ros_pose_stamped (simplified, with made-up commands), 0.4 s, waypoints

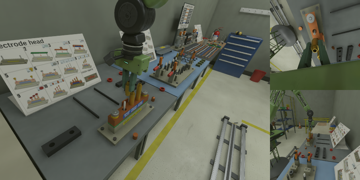R 714 157 179, 0 0 -100, 100 4 0, 20. Base. Camera 460 468 446, 49 -68 -55, -76 -64 12
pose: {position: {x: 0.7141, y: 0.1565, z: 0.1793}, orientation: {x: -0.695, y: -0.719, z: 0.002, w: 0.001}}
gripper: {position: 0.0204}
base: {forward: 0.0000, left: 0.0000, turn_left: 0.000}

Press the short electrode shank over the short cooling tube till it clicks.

pose: {position: {x: 0.7140, y: 0.1679, z: 0.1606}, orientation: {x: -0.693, y: -0.721, z: 0.000, w: 0.002}}
gripper: {position: 0.0000}
base: {forward: 0.0001, left: 0.0000, turn_left: 0.000}
